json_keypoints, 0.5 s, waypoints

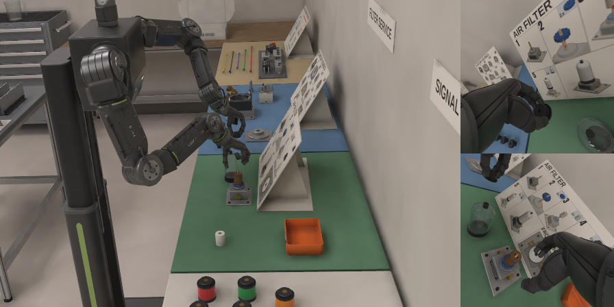R 414 50 155, 0 -1 -100, 88 47 0, 52, tips 13 6 105, 20 71 105, 5 69 105, -8 34 56, -18 33 50. L 414 293 166, 0 -1 -100, -82 -57 0, 20, tips 13 -22 104, 20 -54 105, 5 -55 105, -8 -36 47, -19 -35 43. Base. Camera 482 -1682 1002, -4 90 -42, 100 3 -5
{"right": {"points": [414.0, 50.2, 275.3, 382.5, 32.7, 155.4, 445.6, 66.5, 155.2], "thumb": [13.0, 6.1, 104.6], "index": [19.8, 71.2, 105.4], "middle": [5.1, 69.3, 105.3], "ring": [-8.3, 33.8, 55.7], "little": [-17.9, 32.9, 50.3]}, "left": {"points": [413.7, 293.9, 286.3, 397.1, 281.4, 166.4, 430.4, 304.2, 166.2], "thumb": [12.7, -21.9, 104.3], "index": [20.2, -54.2, 105.4], "middle": [5.2, -55.4, 105.1], "ring": [-8.1, -35.7, 46.8], "little": [-18.7, -34.8, 42.5]}, "base": [0.0, 0.0, 0.000]}

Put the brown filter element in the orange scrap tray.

{"right": {"points": [419.1, 84.3, 258.8, 394.4, 70.3, 138.8, 443.7, 98.6, 138.8], "thumb": [13.0, 11.4, 104.6], "index": [19.7, 67.2, 105.4], "middle": [5.1, 66.6, 105.3], "ring": [-8.3, 33.8, 54.7], "little": [-17.9, 32.9, 49.3]}, "left": {"points": [413.1, 295.5, 286.8, 402.8, 288.2, 166.8, 423.3, 302.6, 166.7], "thumb": [13.7, -33.1, 101.3], "index": [19.3, -49.4, 104.2], "middle": [5.2, -50.5, 103.3], "ring": [-8.3, -35.5, 47.2], "little": [-18.5, -34.8, 42.4]}, "base": [0.2, 0.0, 0.000]}
